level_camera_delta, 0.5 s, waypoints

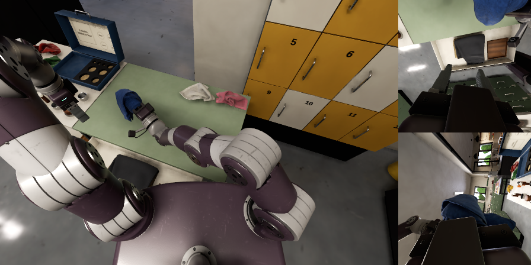R -292 550 481, -70 -36 62, -17 92 35, 9. L -414 497 365, 1 100 2, 75 1 -66, 60. Base. Head 0 60. Camera 1069, 0 87 50, 100 0 0

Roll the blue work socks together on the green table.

R500500500500500500492 L466501487500500501500 B500500500
